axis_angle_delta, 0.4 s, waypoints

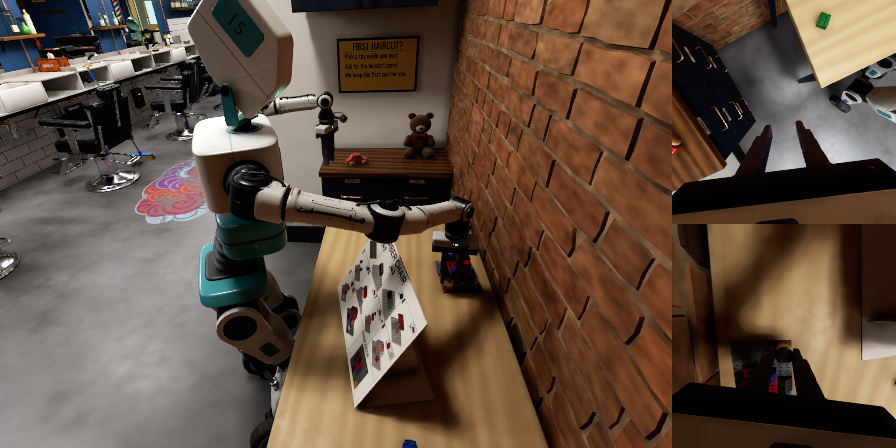R 609 -248 46, 0 -1 -100, -87 49 0, 30. L 420 460 218, 0 0 -100, -66 -75 0, 44. Base. Camera 43 -996 819, 22 82 -53, 96 -29 -5

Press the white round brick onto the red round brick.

right position: 0.0 0.0 -0.2; rotation: 0.04 -0.35 -0.94 0.6; gripper: 4.4
left position: 0.1 0.0 0.1; rotation: 0.49 -0.33 0.81 0.3
base: 0.0 0.0 0.0
